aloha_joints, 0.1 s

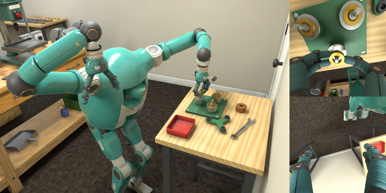R joints 170 103 -95 123 137 -115 -28, 281 -300 1161, 0 0 -100, 0 100 0, 126, tips 0 -75 146, 12 74 147, -12 74 147. L joints 101 96 -67 131 -76 87 -31, 381 285 927, -2 1 -100, -1 -100 -1, 27, tips 0 22 129, 12 -22 130, -12 -23 130. Torso joints 402. Base. Camera 957 -749 1591, -61 62 -50, 73 68 -5
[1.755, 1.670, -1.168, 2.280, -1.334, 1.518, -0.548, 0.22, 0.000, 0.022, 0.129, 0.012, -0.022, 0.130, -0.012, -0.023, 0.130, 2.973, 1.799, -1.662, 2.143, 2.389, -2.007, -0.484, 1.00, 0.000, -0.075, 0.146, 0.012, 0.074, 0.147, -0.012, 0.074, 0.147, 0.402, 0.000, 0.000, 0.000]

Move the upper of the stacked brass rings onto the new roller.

[1.730, 1.667, -1.177, 2.288, -1.361, 1.495, -0.544, 0.10, 0.000, 0.015, 0.125, 0.012, -0.015, 0.127, -0.012, -0.015, 0.128, 2.973, 1.800, -1.662, 2.143, 2.389, -2.007, -0.484, 1.00, 0.000, -0.075, 0.146, 0.012, 0.074, 0.147, -0.012, 0.074, 0.147, 0.402, 0.000, 0.000, 0.000]
